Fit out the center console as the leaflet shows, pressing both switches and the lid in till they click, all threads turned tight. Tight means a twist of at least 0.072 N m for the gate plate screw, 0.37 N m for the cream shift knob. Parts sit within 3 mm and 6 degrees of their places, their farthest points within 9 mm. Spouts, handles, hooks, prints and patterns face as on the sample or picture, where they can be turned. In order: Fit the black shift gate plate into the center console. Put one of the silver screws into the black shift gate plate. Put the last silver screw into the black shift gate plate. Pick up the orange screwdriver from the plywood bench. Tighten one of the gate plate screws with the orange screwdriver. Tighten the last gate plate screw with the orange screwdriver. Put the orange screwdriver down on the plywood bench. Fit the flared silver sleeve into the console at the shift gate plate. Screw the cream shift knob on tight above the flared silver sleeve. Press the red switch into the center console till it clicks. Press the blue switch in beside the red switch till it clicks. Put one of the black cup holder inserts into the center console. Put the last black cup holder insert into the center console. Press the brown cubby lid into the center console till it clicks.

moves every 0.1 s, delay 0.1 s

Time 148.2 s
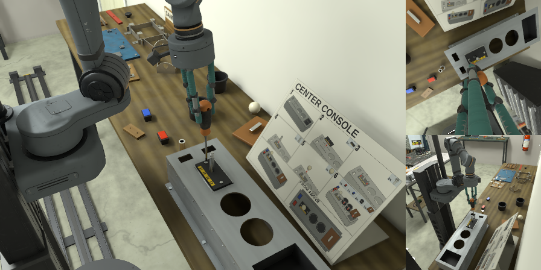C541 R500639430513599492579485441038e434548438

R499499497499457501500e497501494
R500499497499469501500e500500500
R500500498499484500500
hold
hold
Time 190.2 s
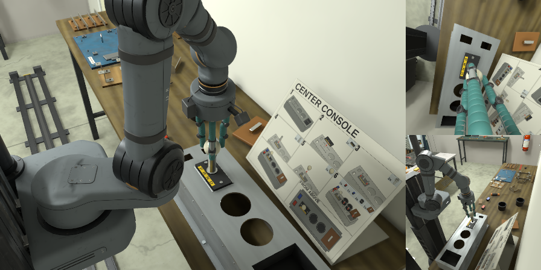C541 R506660421500599510502490599041e482549375

hold
hold
R500500501
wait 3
R500500500
hold
hold
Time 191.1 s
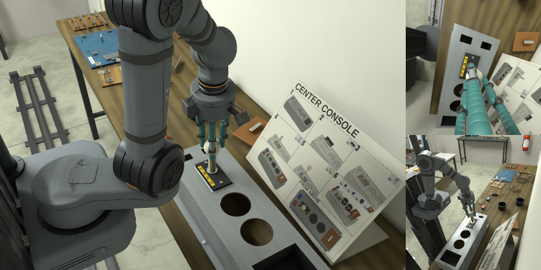C541 R506660421500599510502490599041e481549375

hold
R500500500500500500510
hold
hold
hold
R500500500500499500500
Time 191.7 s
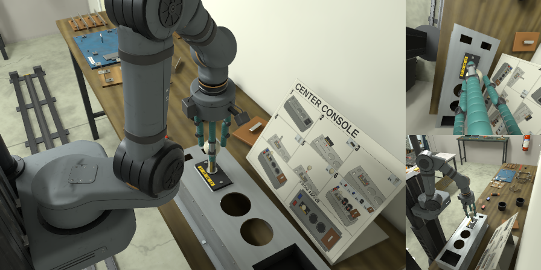C541 R506660421500599510502490599051e482549375

R500500500498496500500
R500500500496493500500
R500500501495489500500
R500500501494486499500
R500500500495488499500
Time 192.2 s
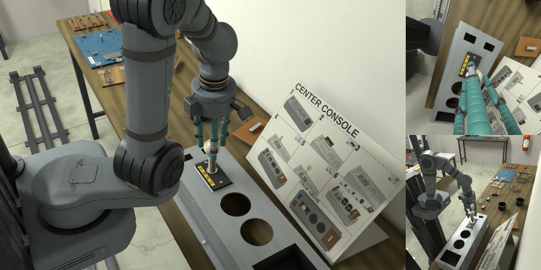C541 R506660421499600504489496599051e483549378

R500500500497492499500
R500500500498496500500
hold
hold
hold
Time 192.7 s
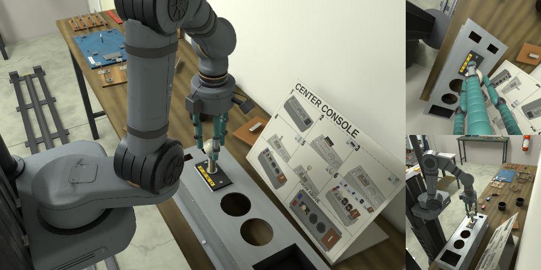C541 R506660421500600500479500598051e483550381

R500500500500511500482
R500500500500524500500
R500500500500538500500
R500500500500549500500
R500500500500553500500
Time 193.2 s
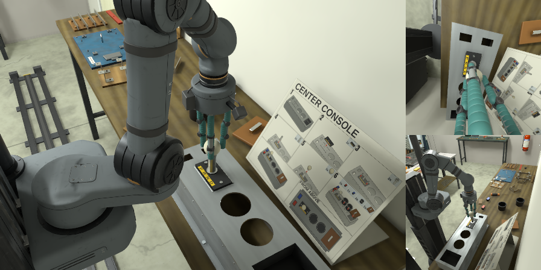C541 R506660421500600500522500598042e483549381

R500500500500554500500
R500500500500554500500
R500500500500554500500
R500500500500553500500
R500500500500553500500
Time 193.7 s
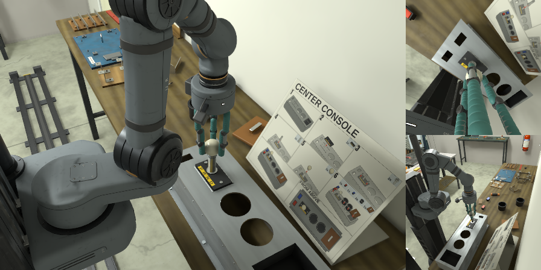C541 R506660421500600500595500532041e481549383

R500500500500554500500
R500500500500554500500
R500500500500553500500
R500500500500553500500
R500500500500554500500
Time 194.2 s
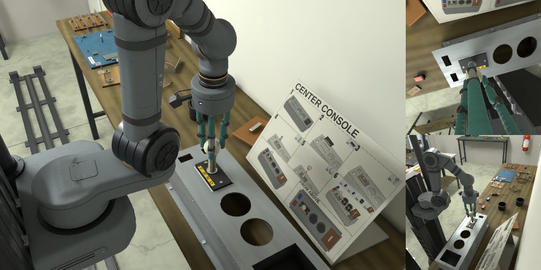C541 R506660421500600500576500436041e478549385

R500500500500554500500
R500500500500553500500
R500500500500554500500
R500500500500554500500
R500500500500553500500
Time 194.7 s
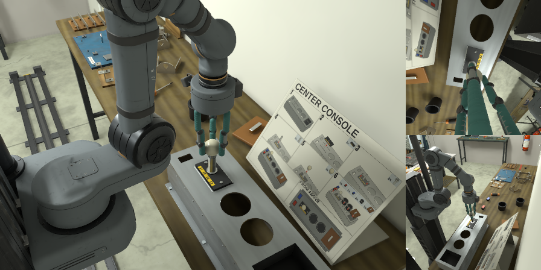C541 R506660421500600500484500401041e474548389

R500500500500553500500
R500500500500554500500
R500500500500554500500
R500500500500554500500
R500500500500554500500
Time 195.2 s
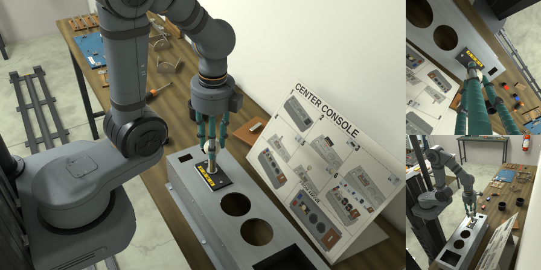C541 R506660421500600500407500462041e470548394

R500500500500551500500
R499500500500542500500
R499500500500528500510
R499500500500505500500
R499500500500483500500
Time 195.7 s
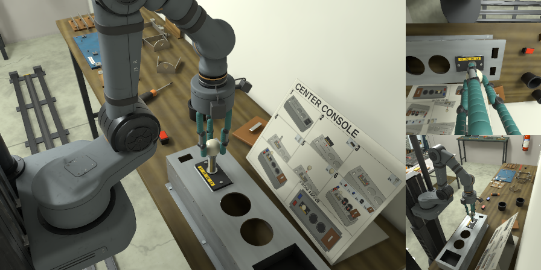C541 R506660421500600500406500534042e467548398

R500500500500464500500
R501500499500452500500
R501500500500448500500
R500500500501448500500
R500500500501448500500
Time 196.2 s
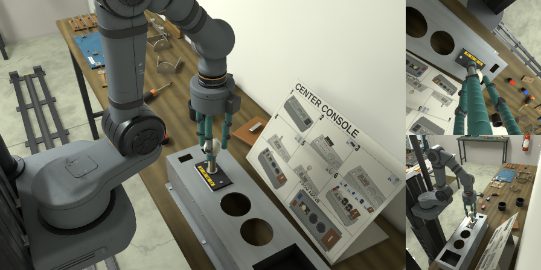C541 R506660421501600500409501458051e469548395

R500500500500448500500
R500500500500448500500
R500500500500448500500
R500500500500448500500
R500500500500448500500
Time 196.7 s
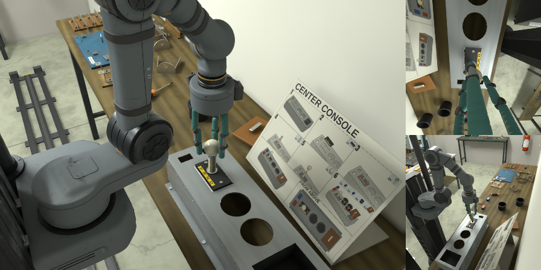C541 R506660421501600500486500401051e472548390

R500500500500448501500
R500500500500448501500
R500500500500448500500
R500500500500448500500
R500500500500448500500
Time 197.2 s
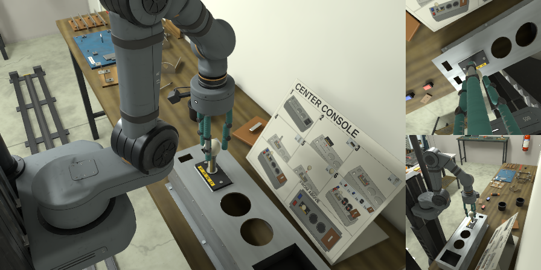C541 R506660421500600500576500435051e476548386

R500500500500448500500
R500500500500448500500
R500500500500449500500
R500500500500448500500
R500500500500448500500
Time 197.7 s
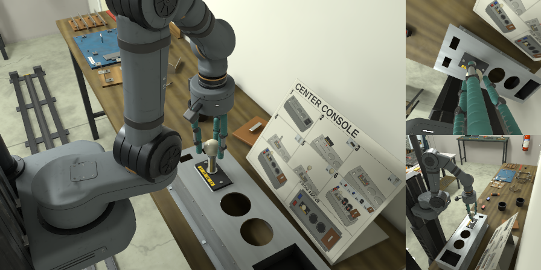C541 R506660421500600500596500528051e480549383

R500500500500448500500
R500500500499448500500
R501500501500448500500
R501500500500448500500
R500500499500448500500
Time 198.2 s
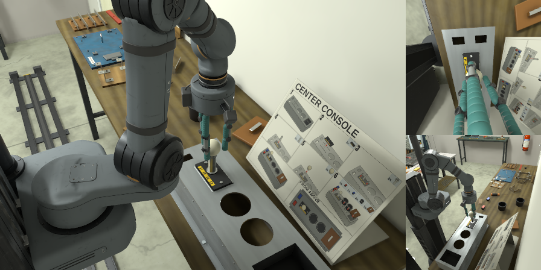C541 R506660421500600500529500596051e482549382

R500500500500450500500
R500500500500459500500
R500500500500470500500
R500500500500484500500
hold
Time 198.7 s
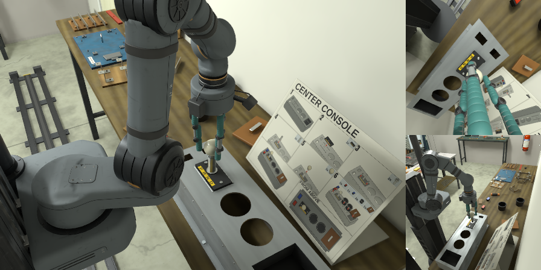C541 R506660421500600500455500589051e483550380

hold
R500500500500512500482
R500500500500524500500
R500500500500537500500
R500500501500547500500
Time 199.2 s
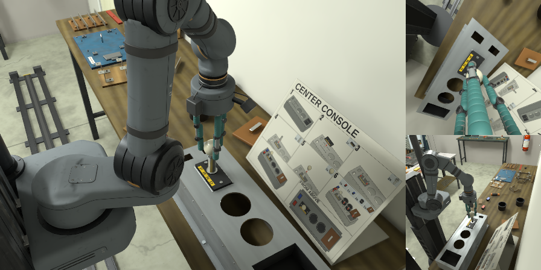C541 R506660421500600500477500597043e483550381

R500500500500552500500
R500500500500552500500
R500500500500552500500
R500500500500552500500
R500500500500552500500
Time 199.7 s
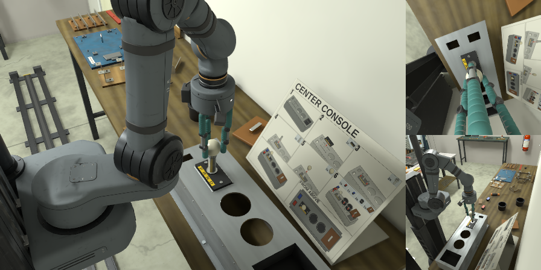C541 R506660421500600500561500579042e482549382

R500500500501552500500
R500500500501552500500
R500500500501552500500
R500500500501552500500
R500500500501553500500
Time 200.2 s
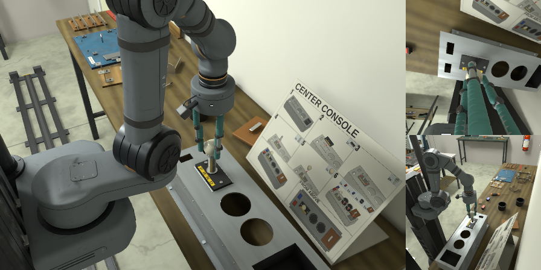C541 R506660421500600500598500483042e479549384

R500500500501553500500
R500500500501552500500
R500500500501552500500
R500500500501552500500
R500500500501552500500
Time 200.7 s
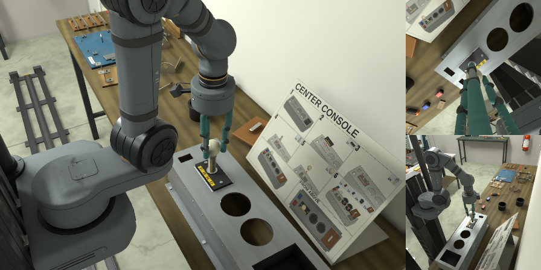C541 R506660421500600500538500408042e476549387

R500500500501552500500
R500500500500552500500
R500500500500552499500
R500500500500552499500
R500500500500552500500
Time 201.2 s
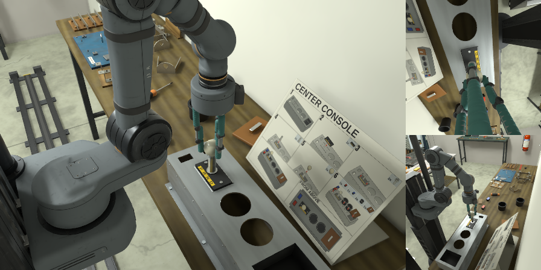C541 R506660421500600500443500418042e472548391

R500500500500552500500
R499500500500552499500
R499500500500552500500
R499500500500550500500e496500505
R499500500500541500500
